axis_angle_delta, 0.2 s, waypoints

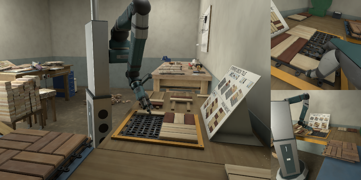R 94 -385 44, 44 -32 -84, -59 -81 -1, 35, tips 15 12 124, 15 81 126, 6 43 74. Base. Camera -356 -1254 366, 38 90 -22, 92 -39 0

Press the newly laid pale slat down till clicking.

position: -0.1 0.1 0.5; rotation: -0.75 0.66 -0.06 0.4; gripper: 1.8; thumb: 0.0 1.2 0.0; index: 0.1 -1.2 0.0; middle: 0.0 0.0 0.0
base: 0.0 0.0 0.0
